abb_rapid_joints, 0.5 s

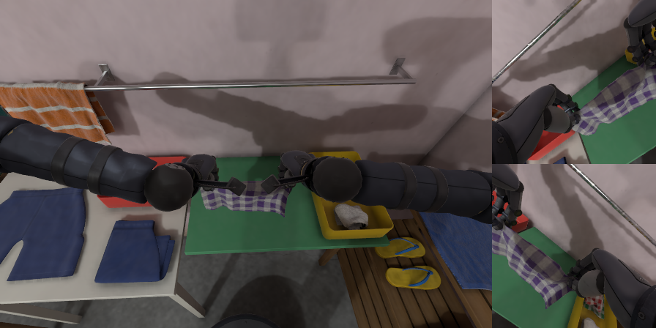R joints 66 47 -82 133 29 -81 78, 458 -100 1059, 11 7 -99, 98 17 12, 0, tips 16 42 124, 22 54 126, 3 52 126, -12 49 120, -28 52 109. L joints 95 38 -114 134 32 -78 106, 449 86 1059, 12 -5 -99, -99 7 -13, 0, tips 15 -43 123, 22 -55 126, 4 -55 125, -12 -50 121, -28 -52 109. Torso joints 821. Base. Head 0 50. Camera 127 0 1528, 64 0 -77, 0 -100 0
T_ROB_R: MoveAbsJ [65.8,46.6,-82.4,133.3,28.9,-80.6,78.3], vmax, fine, tool0;
T_ROB_R: g_MoveTo 0.0;
T_ROB_R: Set_thumb [15.7,41.9,123.7];
T_ROB_R: Set_index [21.9,54.0,126.0];
T_ROB_R: Set_middle [3.3,51.5,125.6];
T_ROB_R: Set_ring [-12.1,49.1,120.5];
T_ROB_R: Set_little [-27.8,51.6,108.9];
T_ROB_L: MoveAbsJ [94.5,37.9,-113.6,134.2,32.1,-78.0,106.4], vmax, fine, tool0;
T_ROB_L: g_MoveTo 0.0;
T_ROB_L: Set_thumb [15.2,-43.3,123.2];
T_ROB_L: Set_index [22.0,-55.3,125.5];
T_ROB_L: Set_middle [4.2,-54.8,125.0];
T_ROB_L: Set_ring [-11.7,-50.1,121.1];
T_ROB_L: Set_little [-27.6,-51.7,108.7];
Set_torso [821.2];
Set_base [0.0,0.0,0.0];
Set_head [0.0,50.1];

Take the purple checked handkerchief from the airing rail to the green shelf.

T_ROB_R: MoveAbsJ [60.3,53.3,-84.5,131.8,26.6,-72.8,76.7], vmax, fine, tool0;
T_ROB_R: Set_thumb [16.7,57.2,117.7];
T_ROB_R: Set_index [20.5,43.2,121.7];
T_ROB_R: Set_middle [3.9,47.3,123.6];
T_ROB_R: Set_ring [-12.2,49.2,120.5];
T_ROB_R: Set_little [-27.8,51.1,109.2];
T_ROB_L: MoveAbsJ [87.6,29.8,-114.4,128.0,30.6,-78.6,110.3], vmax, fine, tool0;
T_ROB_L: Set_thumb [16.6,-56.0,118.3];
T_ROB_L: Set_index [20.6,-45.1,121.5];
T_ROB_L: Set_middle [3.8,-51.2,123.5];
T_ROB_L: Set_ring [-11.7,-50.0,121.1];
T_ROB_L: Set_little [-27.7,-51.8,108.7];
Set_head [0.1,50.1];
